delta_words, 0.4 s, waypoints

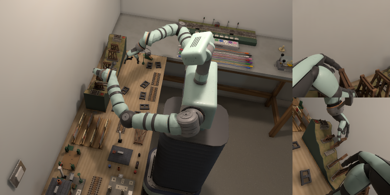R -17 1163 1264, 0 100 0, -100 0 -8, 49, tips 13 -3 104, 12 82 105, 5 36 62. L -203 1190 1195, 12 72 69, 98 2 -19, 32, tips 13 -10 105, 14 -70 105, 6 -38 52. Base. Camera 1394, 5 76 64, 100 -7 0

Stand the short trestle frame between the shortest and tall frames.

R right 0 open 1t500499500i500500500m500500500 L down 34 away 6 ccw 1 tipright 1 close 15t503472493i502529494m500500500 B500500500
